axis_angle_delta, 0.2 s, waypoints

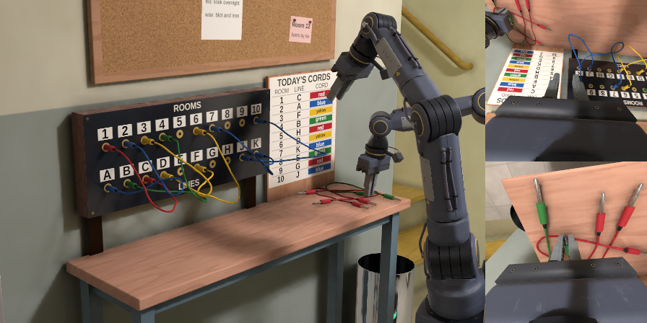R 523 -111 21, 15 -1 -99, 2 100 0, 9. L 448 168 362, 57 0 -82, 0 100 0, 26. Base. Camera -692 1628 630, 70 -68 -24, -70 -72 0

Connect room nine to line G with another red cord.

right position: 0.0 0.0 0.0; rotation: -0.15 -0.99 -0.01 0.1; gripper: 2.0
left position: 0.0 0.0 0.0
base: 0.0 0.0 0.0
